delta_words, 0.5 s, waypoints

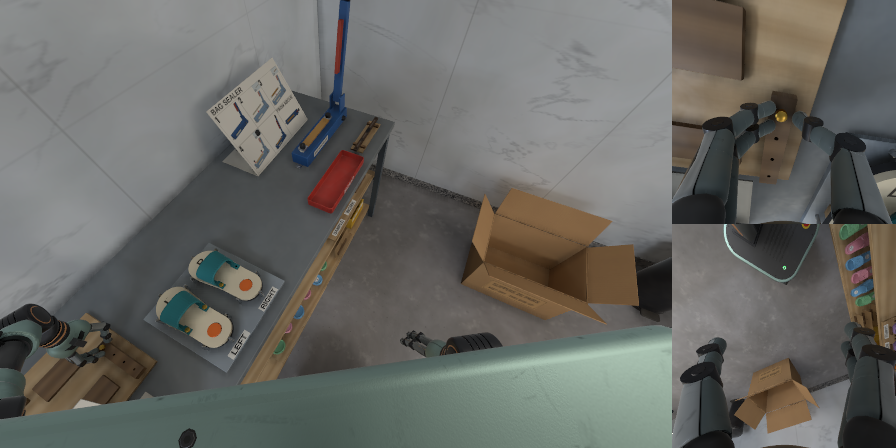R 222 722 73, -1 100 6, -63 -5 77, 126, tips 0 -75 146, 12 74 147, -12 74 147. L -656 837 131, 0 100 0, 33 0 94, 18, tips 0 18 146, 12 -17 147, -12 -17 147. Base. Camera 1679, 0 84 54, 100 0 0

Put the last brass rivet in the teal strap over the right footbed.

R right 0i500500500m500500500 L right 0 close 16t500491500i500508500m500508500 B500500500
